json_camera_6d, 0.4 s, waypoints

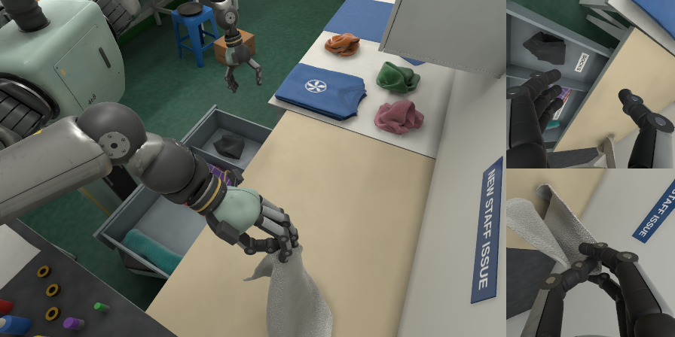R 48 132 461, 72 58 38, 70 -60 -39, 1, tips 0 0 141, 23 -6 141, 0 18 149, -23 -2 142. L -25 -322 1025, 26 74 62, 95 -8 -30, 80, tips 0 49 145, 23 -48 147, 0 -48 147, -23 -48 147. Base. Camera 1592, -4 -59 -81
{"right": {"position": [0.048, 0.132, 0.461], "rotation": [-0.007, -0.544, 0.839, 0.697, -0.604, -0.387], "gripper": 0.001, "thumb": [0.000, 0.000, 0.141], "index": [0.023, -0.006, 0.141], "middle": [0.000, 0.018, 0.149], "ring": [-0.023, -0.002, 0.142]}, "left": {"position": [-0.025, -0.322, 1.025], "rotation": [0.171, -0.669, 0.724, 0.950, -0.082, -0.300], "gripper": 0.080, "thumb": [0.000, 0.049, 0.145], "index": [0.023, -0.048, 0.147], "middle": [0.000, -0.048, 0.147], "ring": [-0.023, -0.048, 0.147]}, "base": [0.000, 0.000, 0.000]}

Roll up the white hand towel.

{"right": {"position": [0.041, 0.097, 0.449], "rotation": [-0.124, -0.429, 0.895, 0.657, -0.711, -0.250], "gripper": 0.000, "thumb": [0.000, 0.014, 0.132], "index": [0.023, -0.006, 0.141], "middle": [0.000, -0.005, 0.141], "ring": [-0.023, -0.004, 0.141]}, "left": {"position": [-0.025, -0.322, 1.025], "rotation": [0.171, -0.667, 0.725, 0.950, -0.083, -0.300], "gripper": 0.080, "thumb": [0.000, 0.050, 0.145], "index": [0.023, -0.048, 0.147], "middle": [0.000, -0.048, 0.147], "ring": [-0.023, -0.048, 0.147]}, "base": [0.000, 0.000, 0.000]}
